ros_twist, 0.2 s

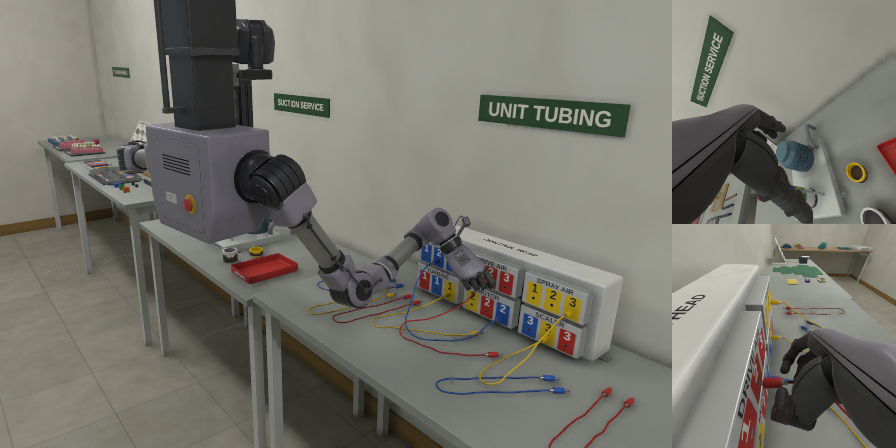R 555 -490 126, 51 -15 -85, -44 -89 -11, 9, tips 16 29 109, 22 63 110, 5 43 74, -11 40 66, -27 37 60. L 470 483 299, 9 34 -94, -98 -12 -14, 96, tips 15 12 123, 26 -105 124, 5 -106 125, -16 -106 122, -40 -102 103. Base. Camera -694 -1105 730, 69 66 -31, 69 -72 1

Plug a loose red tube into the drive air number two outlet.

right_twist: {linear: {x: -0.018, y: -0.001, z: -0.011}, angular: {x: 0.00, y: 0.00, z: 0.00}}
right_gripper: {position: 0.005}
right_thumb: {thumb_x: 0.001, thumb_y: 0.023, thumb_z: 0.000}
right_index: {index_x: 0.000, index_y: -0.025, index_z: 0.000}
right_middle: {middle_x: 0.000, middle_y: 0.000, middle_z: 0.000}
right_ring: {ring_x: 0.000, ring_y: 0.000, ring_z: 0.000}
right_little: {little_x: 0.000, little_y: 0.000, little_z: 0.000}
left_twist: {linear: {x: 0.000, y: 0.000, z: 0.000}, angular: {x: 0.00, y: 0.00, z: 0.00}}
left_gripper: {position: 0.096}
left_thumb: {thumb_x: 0.000, thumb_y: 0.000, thumb_z: 0.000}
left_index: {index_x: 0.000, index_y: 0.000, index_z: 0.000}
left_middle: {middle_x: 0.000, middle_y: 0.000, middle_z: 0.000}
left_ring: {ring_x: 0.000, ring_y: 0.000, ring_z: 0.000}
left_little: {little_x: 0.000, little_y: 0.000, little_z: 0.000}
cmd_vel: {linear: {x: -0.001, y: 0.000}, angular: {z: 0.00}}
